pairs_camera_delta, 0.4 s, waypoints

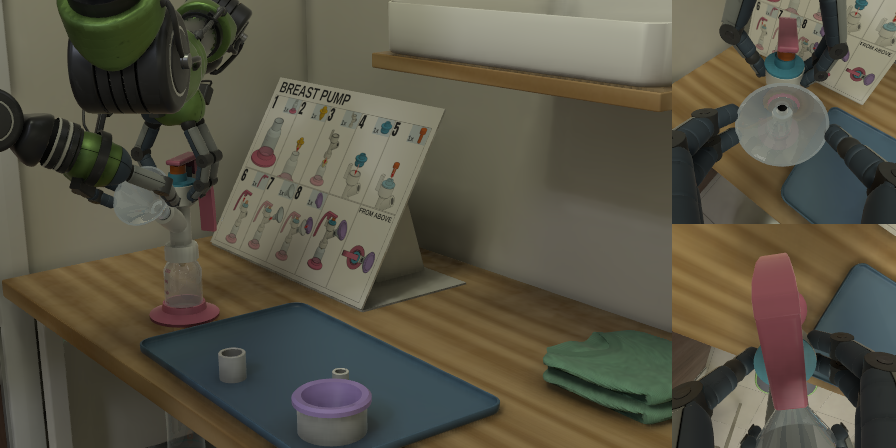R -211 -50 1497, 3 96 27, 92 8 -39, 40, tips 0 -28 144, 12 28 146, -12 29 147. L -246 -36 1408, 34 33 88, 92 10 -39, 72, tips 0 44 145, 12 -46 147, -12 -45 146. Base. Camera 1334, -2 -96 -27

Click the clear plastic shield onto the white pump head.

R: position x=+0 y=+3 z=+0 rotation rx=+0.0 ry=+0.0 rz=+0.1 grip=-15 thumb thumb_x=+0 thumb_y=+32 thumb_z=-14 index index_x=+0 index_y=-25 index_z=-9 middle middle_x=+0 middle_y=-29 middle_z=-10 | L: position x=+2 y=+1 z=+3 grip=-15 thumb thumb_x=+0 thumb_y=-11 thumb_z=-1 index index_x=+0 index_y=+9 index_z=+0 middle middle_x=+0 middle_y=+9 middle_z=+0 | base forward=+0 left=+0 turn_left=+0.0
